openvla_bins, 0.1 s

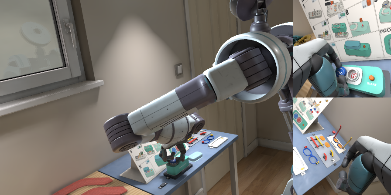R 509 14 1778, 14 96 25, -96 6 28, 2, tips 24 42 133, 27 75 135, 9 54 93. L 136 331 1388, 11 96 24, 99 -7 -15, 12, tips 24 -35 132, 26 -81 135, 9 -54 90. Base. Camera 740, -14 -96 -24

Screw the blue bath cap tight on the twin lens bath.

128 128 128 128 128 128 6 128 128 128 128 128 128 128 128 128 128 128 128 130 144 132 0 128 127 128 128 128 128 128 128 126 128 128 128
